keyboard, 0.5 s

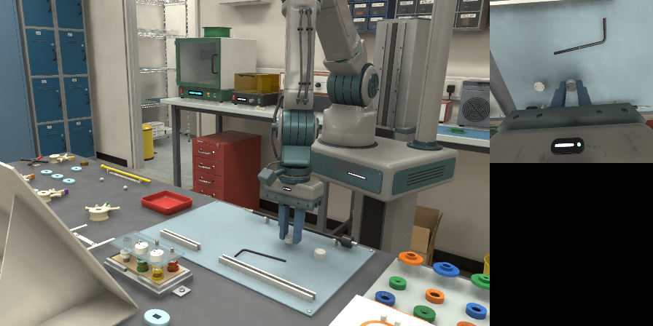R 100 359 744, 0 100 0, -80 0 59, 21. Camera 385, 0 27 96, 100 -2 0

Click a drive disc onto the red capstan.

> a72 r35 s42 e1 x21
